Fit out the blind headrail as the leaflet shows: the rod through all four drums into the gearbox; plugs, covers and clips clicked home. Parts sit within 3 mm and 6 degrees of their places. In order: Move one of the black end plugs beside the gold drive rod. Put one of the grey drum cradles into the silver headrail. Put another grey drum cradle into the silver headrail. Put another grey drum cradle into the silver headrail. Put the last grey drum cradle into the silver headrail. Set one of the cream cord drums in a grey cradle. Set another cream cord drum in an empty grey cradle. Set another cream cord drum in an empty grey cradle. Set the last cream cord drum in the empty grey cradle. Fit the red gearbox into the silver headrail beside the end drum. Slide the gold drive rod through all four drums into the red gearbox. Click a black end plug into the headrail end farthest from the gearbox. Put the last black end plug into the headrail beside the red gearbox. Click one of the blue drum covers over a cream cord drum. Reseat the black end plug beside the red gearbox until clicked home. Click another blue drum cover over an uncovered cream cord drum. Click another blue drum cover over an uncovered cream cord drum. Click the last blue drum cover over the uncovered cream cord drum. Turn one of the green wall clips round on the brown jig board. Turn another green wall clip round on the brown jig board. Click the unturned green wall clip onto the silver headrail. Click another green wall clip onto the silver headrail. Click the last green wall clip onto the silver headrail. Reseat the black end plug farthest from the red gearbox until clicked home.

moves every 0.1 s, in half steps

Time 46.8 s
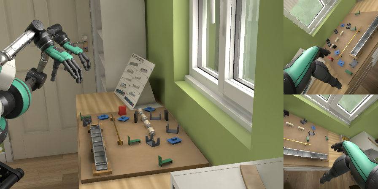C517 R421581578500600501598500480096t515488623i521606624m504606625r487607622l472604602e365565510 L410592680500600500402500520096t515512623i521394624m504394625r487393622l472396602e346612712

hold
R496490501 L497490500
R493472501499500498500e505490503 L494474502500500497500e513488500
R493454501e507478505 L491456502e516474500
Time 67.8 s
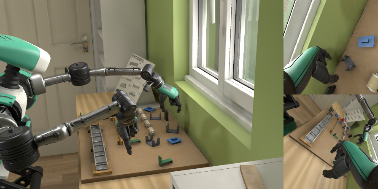C517 R481631524514599504479499598043t515507624i515586625m506544574r490540566l479539560e414595454 L529639636506596527403499525036t515490625i516420625m506456574r490460566l479461559e420594648

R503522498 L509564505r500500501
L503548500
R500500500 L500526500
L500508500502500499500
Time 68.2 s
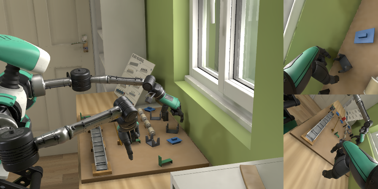C517 R482634524515599503479500598044t515506625i515587625m506544574r490540566l479539560e414595454 L530650637507596528403500525044t515494624i515413625m506457575r490460566l479461559e421600647

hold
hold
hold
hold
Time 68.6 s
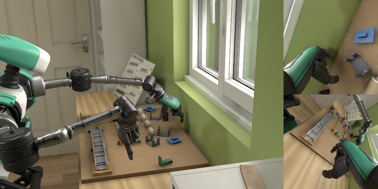C517 R482634524515599503479500598044t515506625i515587625m506544574r490540566l479539560e415595454 L530650637507595529403500525044t515494624i515412625m506457575r490460566l479461559e421600647

L496484508497496500500t500494500i500507500
L491470517497490500500t500488500i500512500
L480470536493480501500t500488500i500513500
L467482554491470502500t500490500i500512500e479476547
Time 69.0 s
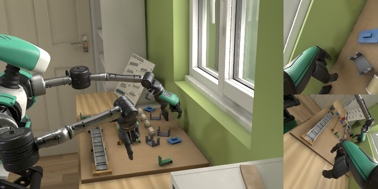C517 R482634524515599503479500598044t515506625i515587625m506544574r490540566l479539560e415595454 L528645640505596527402500518029t515484624i515423625m506457575r490460566l479461559e420597651

L457494572488462501500t500491500i500511500e470476559
L455496579487458500500t500492500i500504500
L460500572487462500500t500496500i500504500
L466498557490470500500t500497500i500503500
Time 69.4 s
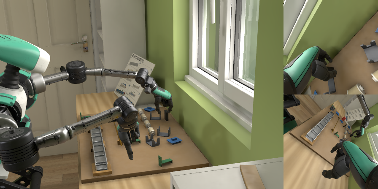C517 R482634524515599503479500598044t515506625i515587625m506544574r490540566l479539560e415595454 L520645656499598519401501490015t515475624i515432625m506457575r490460566l479461559e413593663

L475498543493476501500t500497499i500504499r500500499
L481498530496482501500t501481494i502518494m500500497r500500498l500499498
L490500516t500496499i500503499m500500499r500500499l500499500
Lt501487496i502512496m500500498r500500498l500500499
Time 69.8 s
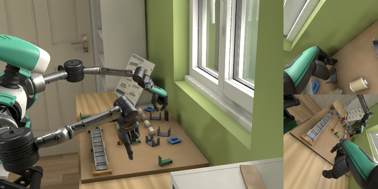C517 R482634524515599503479500598044t515506625i515587625m506544574r490540566l479539560e414595454 L516645662497599515403500477000t516463621i517444622m506457573r490460565l479461558e410593667

L498500501500500500500t499509503i498490503m500500502r500500501l500500501
hold
hold
L500498500
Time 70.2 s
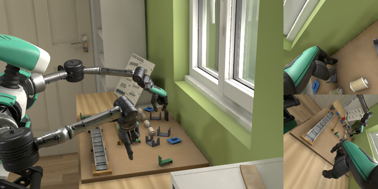C517 R482634524515599503479500598044t515506625i515587625m506544574r490540566l479539560e415595454 L515645663497599515403500477010t515471624i515436625m506456575r490460566l478461559e409593668

hold
hold
B500501500
B500509499
B501523497
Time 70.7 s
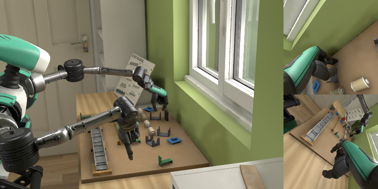C517 R481635525514599504480499598044t515506625i515587625m506544574r490540566l479539560e414595455 L515644664497599515403500477011t515472624i515435625m506456575r490460566l478461559e409593669

B501532495
B501530495
B500517497
hold
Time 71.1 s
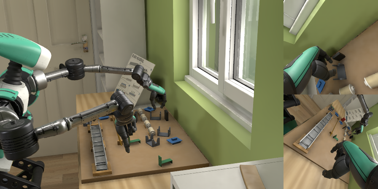C517 R478634536515599502481501598044t515506625i515587625m506544574r490540566l479539560e411595465 L514645674497599514402500478011t515472624i515435625m506456575r490460566l478461559e408593679

R502504486
hold
hold
hold
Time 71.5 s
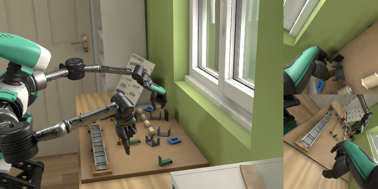C517 R479634534515599503481500598044t515506625i515587625m506544574r490540566l479539560e411595465 L515645673497599515402500478011t515472624i515435625m506456575r490460566l478461559e409593678

hold
hold
hold
hold
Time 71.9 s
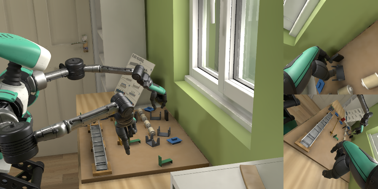C517 R479634534515599503481500598044t515506625i515587625m506544574r490540566l479539560e411595465 L515645672497599515402500478011t515472624i515435625m506456575r490460566l478461559e409593679

hold
L522498505
L543498509
L549500507
